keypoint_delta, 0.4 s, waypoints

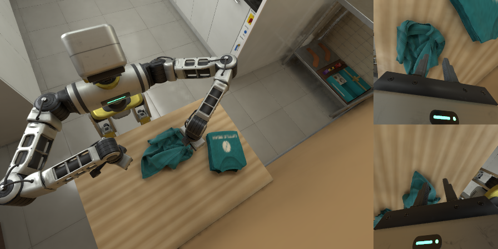R -181 805 169, 0 100 1, -90 0 43, 35. L 111 804 265, 0 100 1, 64 0 -77, 35. Base. Camera 1768, 11 91 41, 99 -12 0

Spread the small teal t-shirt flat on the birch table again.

R565557480489500484508500512 L500500500 B500500500
